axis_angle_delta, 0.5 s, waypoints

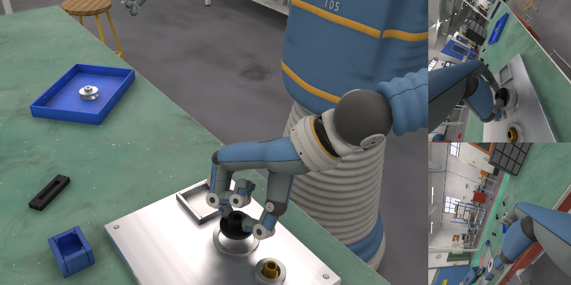R 487 -446 257, 36 93 4, 85 -31 -43, 154, tips 26 -17 196, 37 167 198, 7 168 200, -22 168 194. L 746 367 48, 40 7 -92, -27 96 -4, 11, tips 29 -49 175, 32 -101 178, 11 -70 103, -19 -67 91. Camera 1078 784 628, -45 -67 -59, -83 56 1

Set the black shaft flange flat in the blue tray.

right position: 0.0 -0.1 0.0; rotation: -0.25 -0.07 0.97 0.1; thumb: 0.0 0.0 0.0
left position: 0.0 -0.9 1.8; rotation: -0.07 0.96 0.29 0.2; gripper: 0.0; thumb: 0.1 -1.4 -0.5; index: 0.2 1.5 -0.7; middle: 0.0 -0.2 -0.2; ring: 0.0 -0.2 -0.1
